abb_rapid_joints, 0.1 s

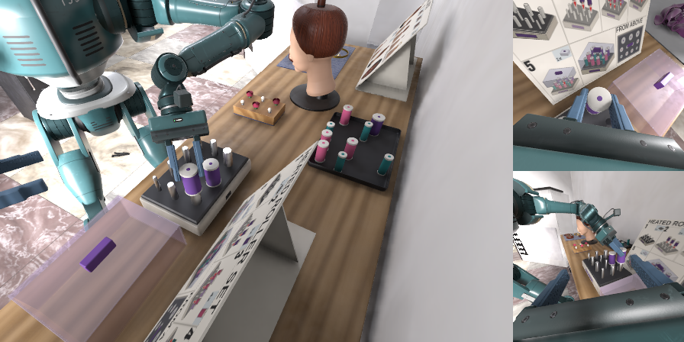R joints 23 27 -5 103 -67 85 -70, 424 -114 216, -6 99 -9, 98 8 21, 110. L joints 86 49 -94 123 -138 63 68, 510 122 147, 68 -22 -70, -31 -95 0, 37. Torso joints 270. Base. Camera 897 31 550, -57 38 -73, 55 83 0
T_ROB_R: MoveAbsJ [22.8,26.5,-5.2,102.9,-67.2,85.4,-69.7], vmax, fine, tool0;
T_ROB_R: g_MoveTo 110.0;
T_ROB_L: MoveAbsJ [85.6,49.0,-94.3,122.5,-138.1,62.6,68.1], vmax, fine, tool0;
T_ROB_L: g_MoveTo 37.1;
Set_torso [269.6];
Set_base [0.0,0.0,0.0];

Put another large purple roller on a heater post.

T_ROB_L: MoveAbsJ [85.3,48.9,-94.4,122.6,-138.5,62.6,68.3], vmax, fine, tool0;
T_ROB_L: g_MoveTo 28.3;
Set_base [0.0,-0.1,0.0];
